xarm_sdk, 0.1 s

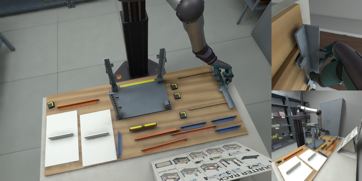R 473 391 33, 81 0 -59, 0 100 0, 17, tips 15 31 125, 24 62 125, 6 62 125, -10 40 66, -22 39 60. Base. Camera 931 -137 992, -47 4 -88, 19 98 -5
arm.set_servo_cartesian([473.0, 391.3, 33.2, -179.8, 53.8, 179.9])
arm.set_gripper_position(146)
arm.move_thumb(15.0, 30.9, 124.5)
arm.move_index(24.1, 62.4, 125.2)
arm.move_middle(5.9, 62.5, 125.4)
arm.move_ring(-10.0, 40.4, 65.8)
arm.move_little(-21.7, 38.8, 59.8)
base.move(0.0, 0.0, 0.0)

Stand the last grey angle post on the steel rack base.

arm.set_servo_cartesian([473.0, 391.4, 33.1, -179.8, 53.8, 179.9])
arm.set_gripper_position(51)
arm.move_thumb(15.0, 36.9, 124.5)
arm.move_index(24.1, 57.4, 125.2)
arm.move_middle(5.9, 57.5, 125.4)
arm.move_ring(-10.0, 40.6, 65.7)
arm.move_little(-21.4, 38.7, 59.8)
